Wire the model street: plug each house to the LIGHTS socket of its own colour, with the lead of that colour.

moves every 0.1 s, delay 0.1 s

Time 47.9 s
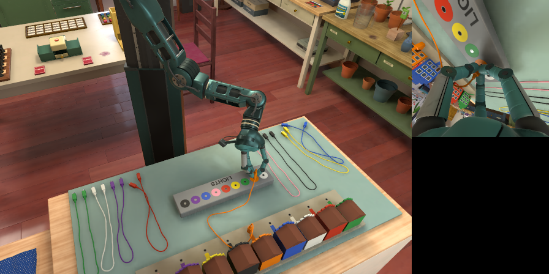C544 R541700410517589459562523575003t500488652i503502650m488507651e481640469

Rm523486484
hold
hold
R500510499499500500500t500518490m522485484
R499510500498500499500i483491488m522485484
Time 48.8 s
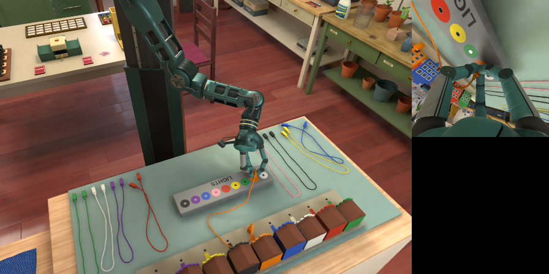C544 R540700410521589459563520575003t500488651i503502650m488507651e479641469

R502509499500500507500
R502510500496499506500
R500510500498499502500
R499509498501500497500
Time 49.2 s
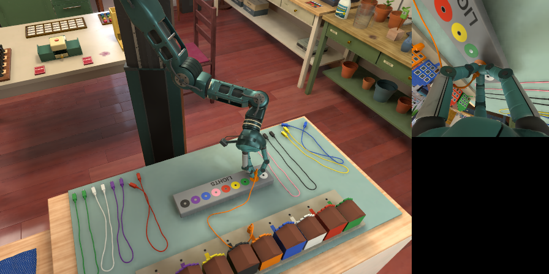C544 R541700410514590458561525575003t500488651i503502650m488507651e483638468

hold
R499509498502500499500
hold
hold
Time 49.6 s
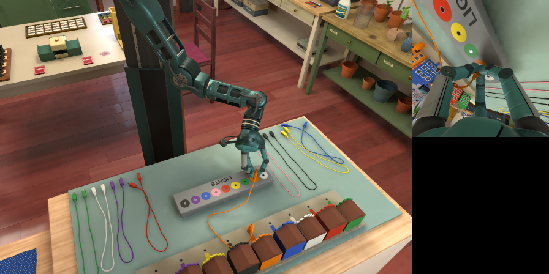C544 R541700410517589459562523575003t500488651i503502650m488507651e481639468

R500509499499499500500
R499510500497499499500
R499510499501500497500
R499509497506500497500
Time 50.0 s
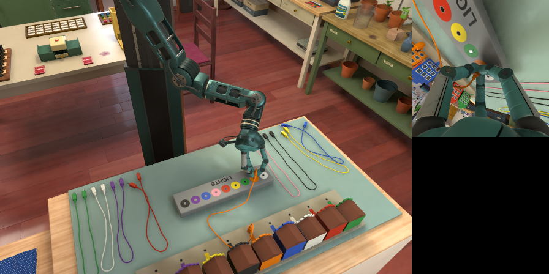C544 R541700410518588457562524575003t500488651i503502650m488507651e480640469

R500509496506500502500
R502509497504500507500
R503508499500500507500
R502508500496500505500
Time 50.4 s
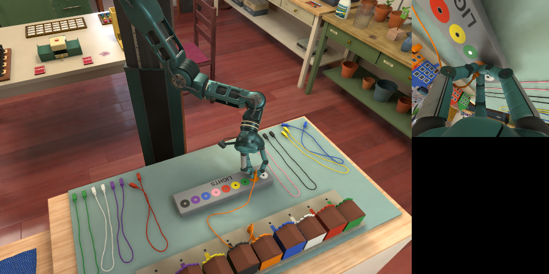C544 R540701410519590461562520576003t500488651i503502650m488507651e482639468

R501508500497499501500
R500508499501499497500
hold
R500508499
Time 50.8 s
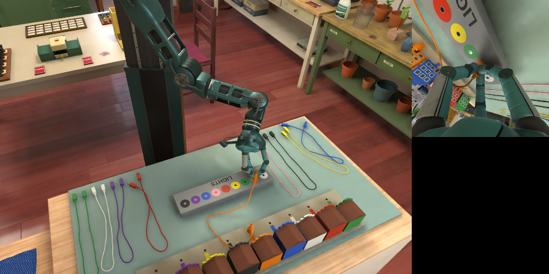C544 R541701410516590458561524575003t500488651i503502650m488507651e482639468

R500508499501500500500
hold
hold
R500502499
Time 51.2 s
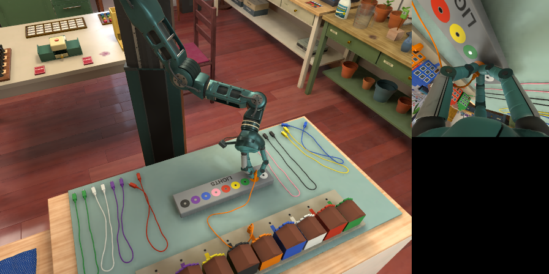C544 R541701410517590459562523575003t500488651i503502650m488507651e481639468

R500498499
R500498499
R500498500t500516492i483490487m520488487
Rt500518490i481489485m522487485
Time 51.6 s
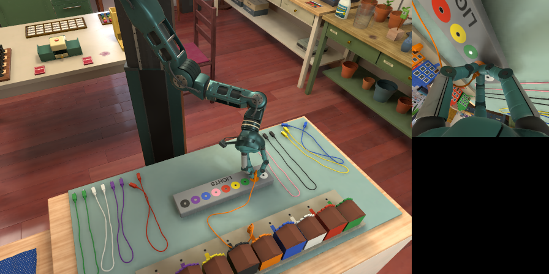C544 R541701410517590460562522576003t500488651i503502650m488507651e481640469

Rt500516492i484490488m520489488
Rt500513494i487492491m516491491
hold
R500498500t500513493
